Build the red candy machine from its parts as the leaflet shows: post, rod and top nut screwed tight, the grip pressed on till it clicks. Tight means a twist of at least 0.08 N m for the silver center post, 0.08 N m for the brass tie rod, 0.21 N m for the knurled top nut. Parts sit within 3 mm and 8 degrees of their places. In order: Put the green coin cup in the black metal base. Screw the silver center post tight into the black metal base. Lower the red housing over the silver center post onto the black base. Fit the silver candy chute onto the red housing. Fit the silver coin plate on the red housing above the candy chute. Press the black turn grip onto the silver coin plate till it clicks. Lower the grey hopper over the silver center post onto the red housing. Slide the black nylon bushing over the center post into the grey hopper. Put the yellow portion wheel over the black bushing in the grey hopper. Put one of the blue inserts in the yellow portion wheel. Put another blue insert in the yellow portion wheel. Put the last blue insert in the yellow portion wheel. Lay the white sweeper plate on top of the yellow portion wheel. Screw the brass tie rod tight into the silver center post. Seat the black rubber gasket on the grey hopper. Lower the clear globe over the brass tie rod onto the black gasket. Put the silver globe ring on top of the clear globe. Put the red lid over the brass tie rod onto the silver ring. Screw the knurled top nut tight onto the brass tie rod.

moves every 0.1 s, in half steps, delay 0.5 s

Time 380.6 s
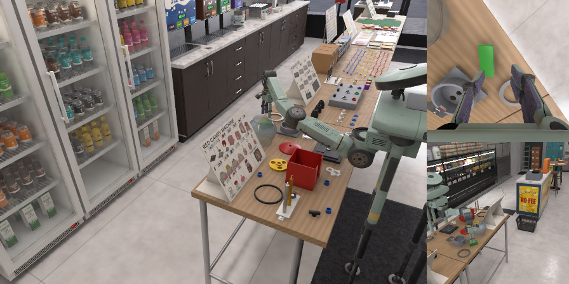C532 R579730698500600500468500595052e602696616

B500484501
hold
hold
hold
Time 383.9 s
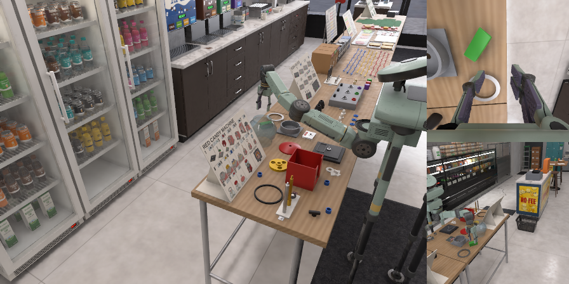C532 R572721698494600502420494560052e604691617

R483442401498516507500
R483442402498516507500
R485442402498518507500
R484442398498518507500
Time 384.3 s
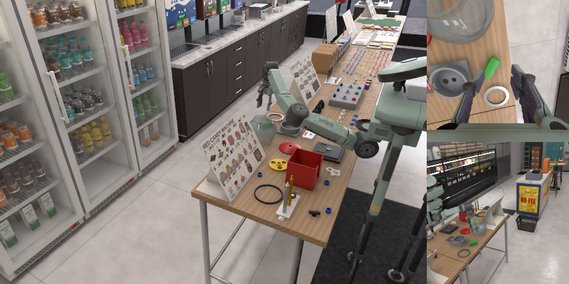C532 R570710680489599504427489568052e598684595

R484452398496516506500
R485464394496516506500
R486480391496518506500
R486492387496518506500e527498401
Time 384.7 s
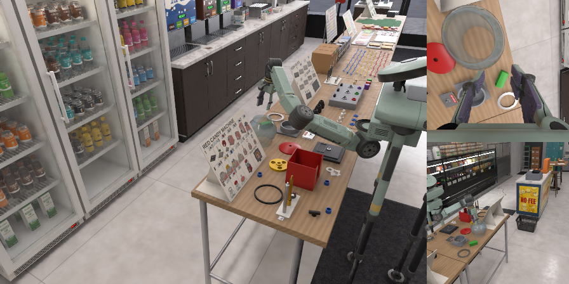C532 R566698659484598505437485576052e599678577

R486498387494516506500e532498404
R486498387494516506500
R486498387493516504500e539504414
R486500385493516504500e547498418
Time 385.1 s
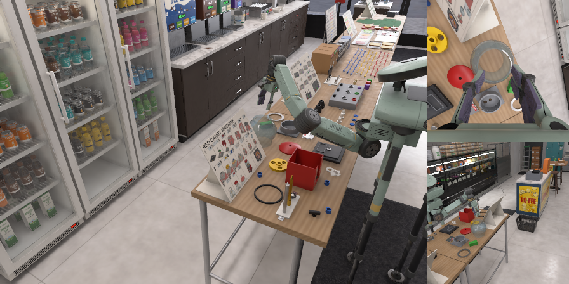C532 R563689637479598506448484584052e602677559

R488500384492516502500e548504421
R489500388492516502500e541512432
R486502385492516502500e552500435
R486500387492514502500e554500440
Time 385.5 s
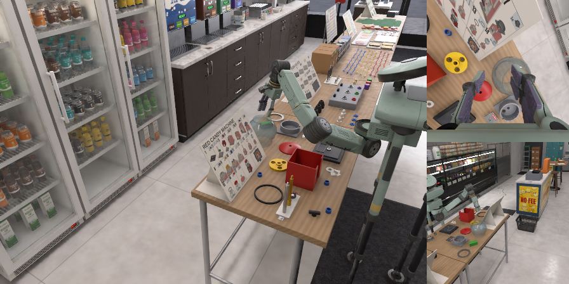C532 R561688614475597505460485590052e610677539

R489498388490514503500
R488500386490516501500e544508454
R488500384490516501500e545506458
R488500386490516501500e547500464
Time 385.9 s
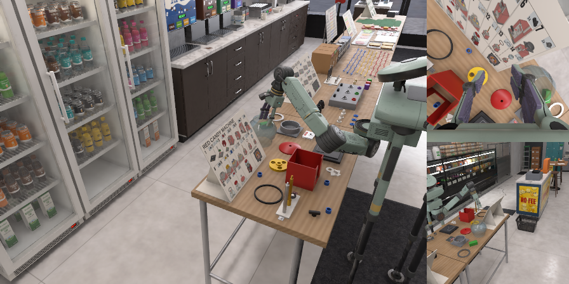C532 R558688589473596504471488595052e620678523

R488500386490516501500e542502467
R488500384489514499500
R490502384489514499500
R490504385487516500500
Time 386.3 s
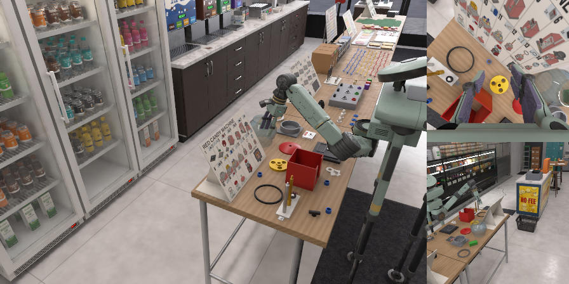C532 R556688562472596501484494599052e630680513

R493502387487516500500
R492500383487516500500
R492502383487514498500
R492502383487514498500
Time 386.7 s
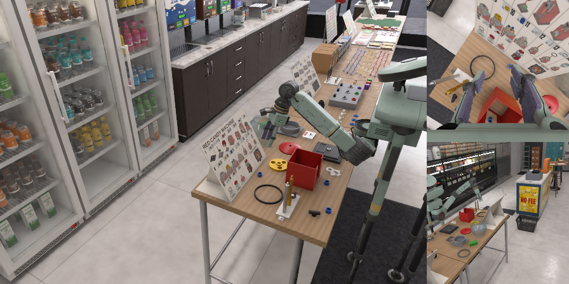C532 R553688538472596497495501600052e638681507

R490502385487516498500
R490500385487516498500
R490502392487514498500
R491500400487512498500
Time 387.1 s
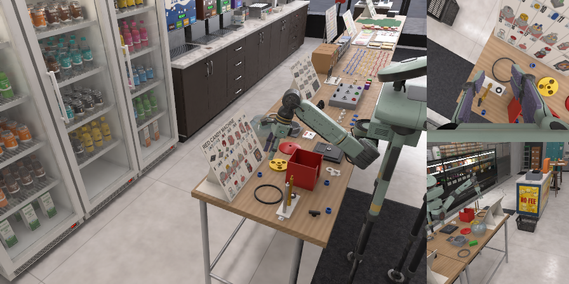C532 R552689517472596494506508599052e642682504

R492502423489510499500
R494500449494508500500
R496500476
hold
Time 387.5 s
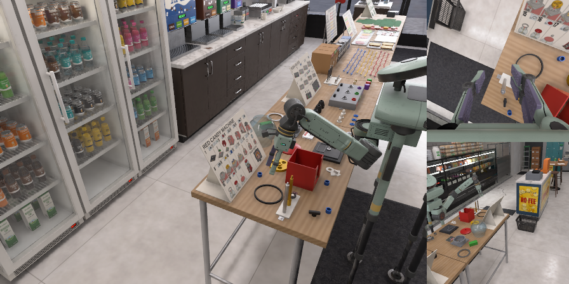C532 R550689490473596488518517597052e641681505

hold
hold
hold
Re489514499
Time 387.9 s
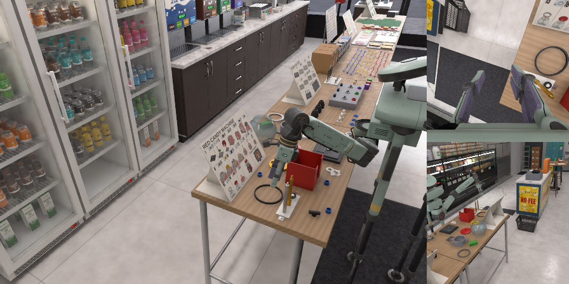C532 R550690478473595486524521595052e639680507

Re483524499
Re479526499
hold
Re492510501
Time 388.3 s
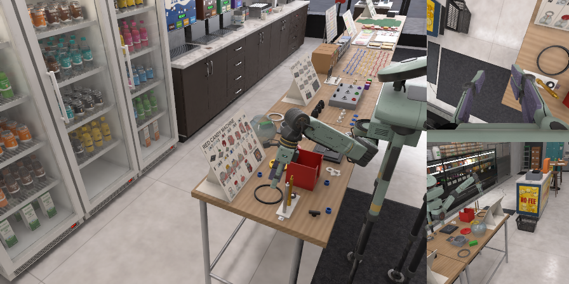C532 R550690477473595485524522595052e639680506

hold
hold
hold
B500501500
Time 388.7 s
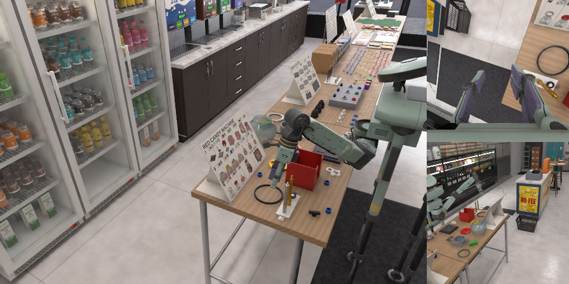C532 R549689477473595485524521595052e636685506

B499503500
B498506500
B497511500
B496515500
B495519500
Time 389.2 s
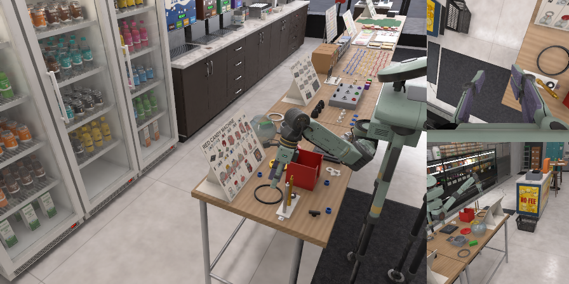C532 R550689478473595485524522595052e636685506

B493523500
B492527500
B491529500
B491533500
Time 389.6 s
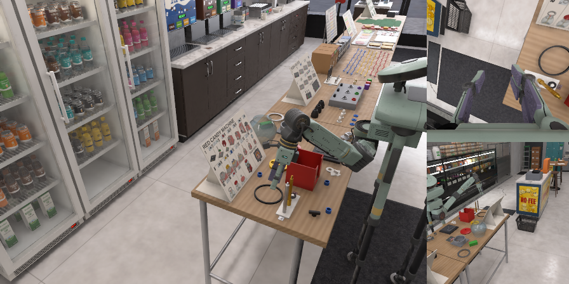C532 R549689474473595485524522595052e635685502

B490536500
B489539500
B488540500
B488541500
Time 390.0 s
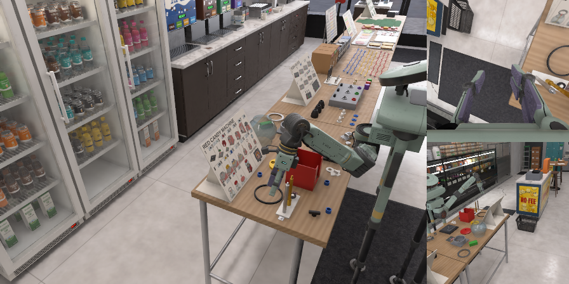C532 R546689463473595485524522595052e632685491

B487544500
B487545500
B487546500
B487545500
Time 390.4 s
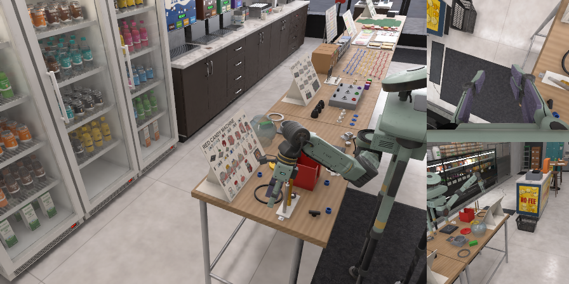C532 R542690447473595485524521595052e628685476

B486546500
B486546500
B487545500
B488544500
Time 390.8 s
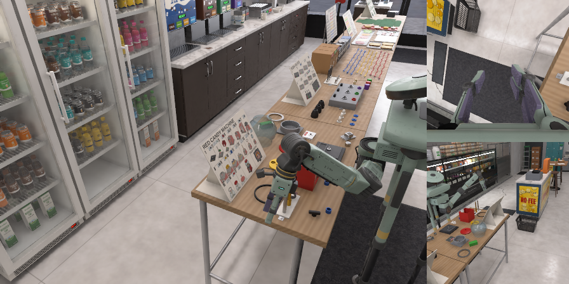C532 R537690430473595485524521595052e623685457

B488542500
B488540500
B489538500
B490536500
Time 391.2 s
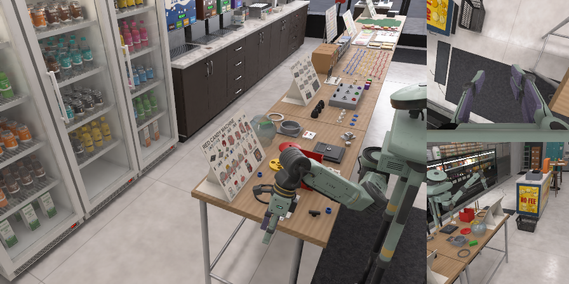C532 R532689408473595485524522595052e618685437

B491533500
B492529500
B492526500
B493522500
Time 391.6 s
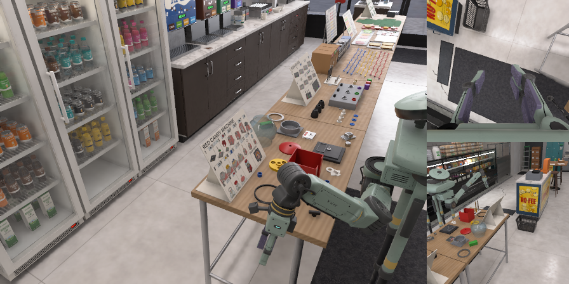C532 R528690393473595485524521595052e614685420

B495517500
B496514500
B497510500
B498506500
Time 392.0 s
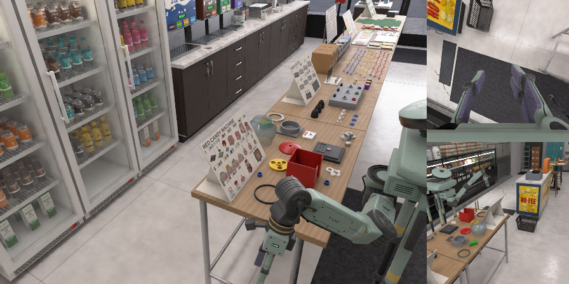C532 R524690379473595485524521595052e610685407

hold
B500501499
B501503497
B500505496
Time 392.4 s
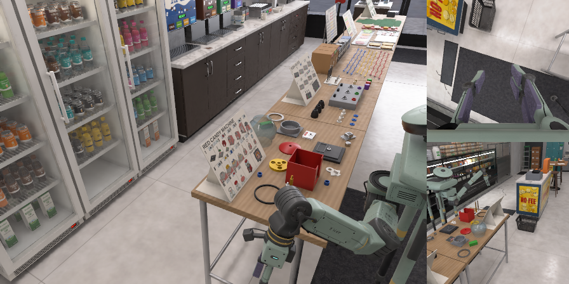C532 R523690373473595485524521595052e609685401

B500507494
B500508493
B500510491
B500512490
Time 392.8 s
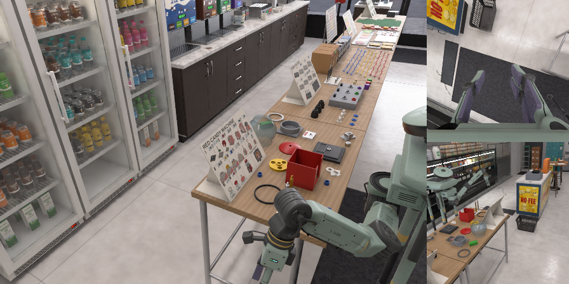C532 R522689372473595485524522595052e608685401

B500514489
B500516488
B500518486
B500519484
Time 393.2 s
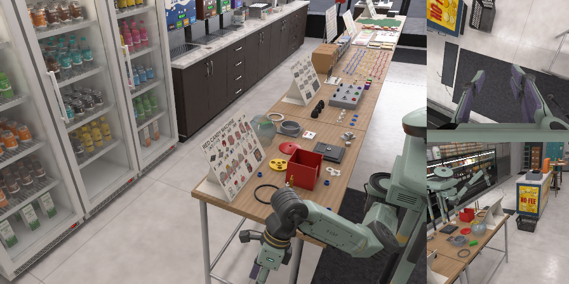C532 R519689373473595486526522594052e606685400

B501520483
B501522482
B501524481
B500526479
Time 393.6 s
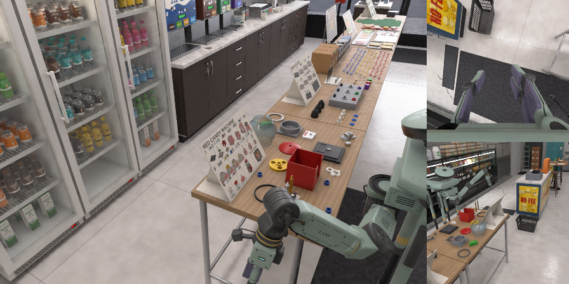C532 R514689374472595486529522593052e601685398

B500527478
B500528477
B501530476
B501531474
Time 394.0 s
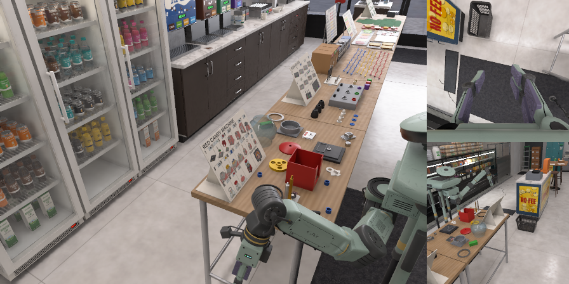C532 R505690376472595488534522591052e594685395

B501532473
B501534472
B501535472
B501537470
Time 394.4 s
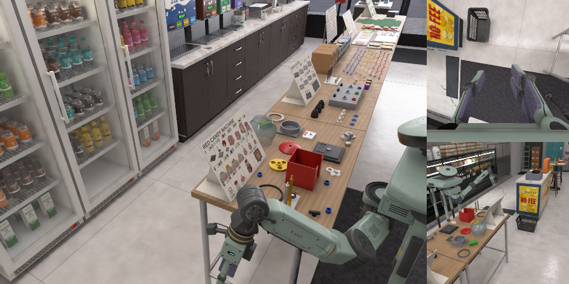C532 R495689380471595490540522589052e585685393

B501537470
B501538469
B501539468
B501541466
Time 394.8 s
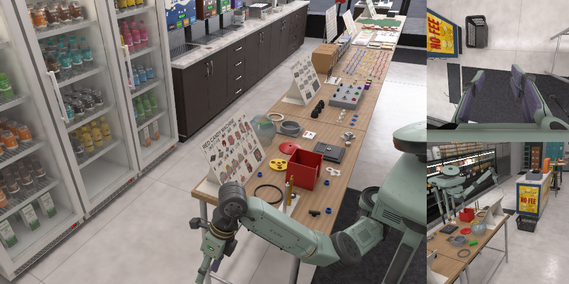C532 R482689385470595492547522585052e573685390

B501542465
B501542466
B502543465
B502544464
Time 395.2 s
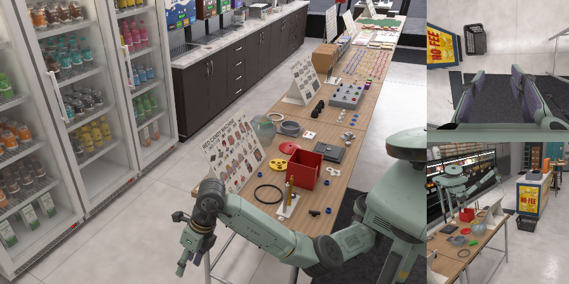C532 R471689391470595495554522581052e560685389

B502545463
B501546462
B501546463
B501547462
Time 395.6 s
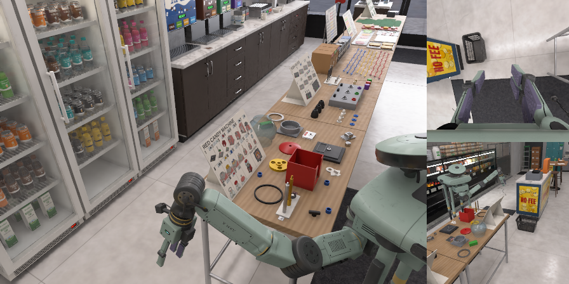C532 R455689401469595498563522575052e545685389

B502547462
B502547461
B502547461
B502549460
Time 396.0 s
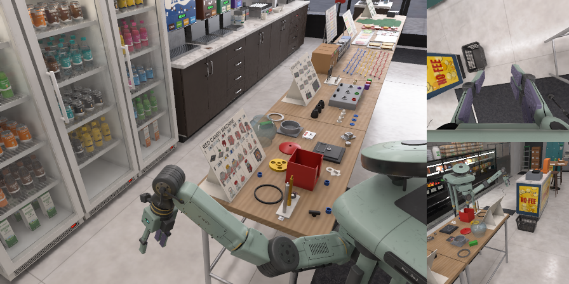C532 R441689412469595502571522567052e530685390

B502549460
B502549460
B501547461
B501548460
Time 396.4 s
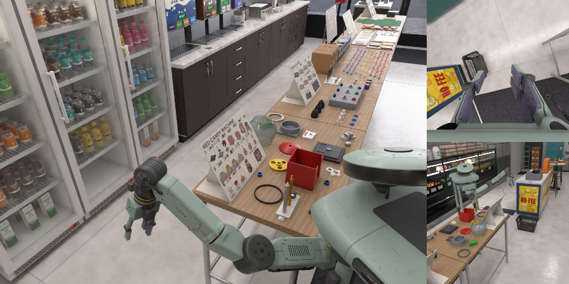C532 R430689424470595505577522560052e514685394

B502549460
B502549461
B502549460
B502547461
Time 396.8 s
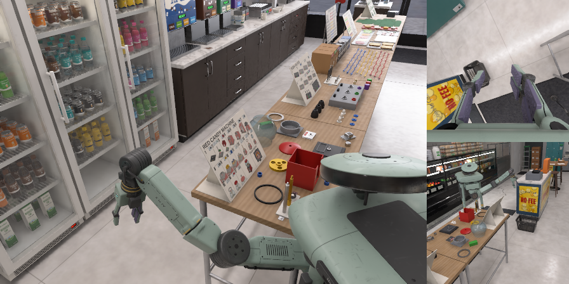C532 R418690439470595508583522551052e498685399

B502547461
B501547462
B501548461
B501546462
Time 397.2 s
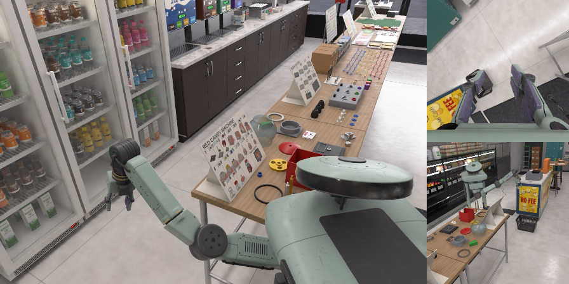C532 R408690455472595512589522541052e483685406

B502546462
B502545463
B502544464
B501543464
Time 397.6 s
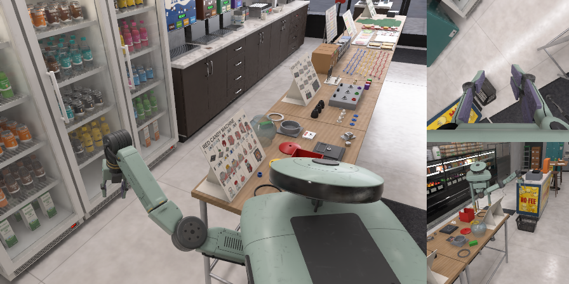C532 R399690473473595515593522529052e469685415

B501543465
B501541467
B501541467
B501540467
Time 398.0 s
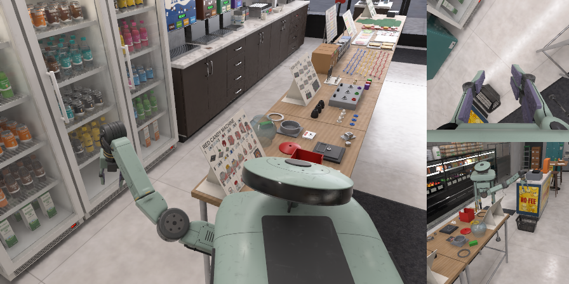C532 R394690490475595518596522519052e457685425

B501538468
B501537469
B501536471
B501536471
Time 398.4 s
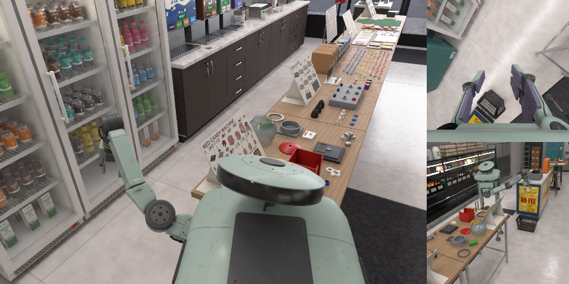C532 R391689507477595520597522509052e446685435

B501534472
B501533473
B501532475
B501530476
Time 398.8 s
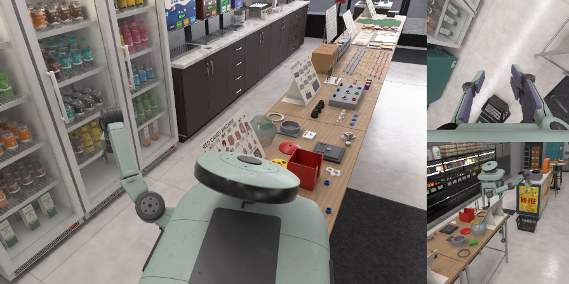C532 R389689519479595522598522501052e438685445

B501528477
B500527478
B500525479
B500523481
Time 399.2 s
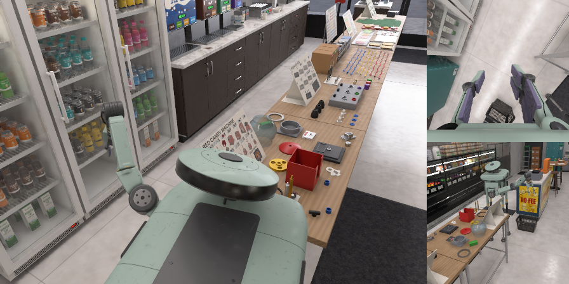C532 R388690534481595524597522492052e431685454

B501521482
B501520484
B500519484
B500518486
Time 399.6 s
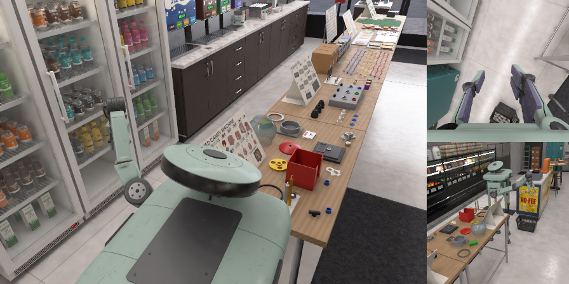C532 R389690544482595525597522487052e426685462

B500516487
B500514489
B500511490
B500510492
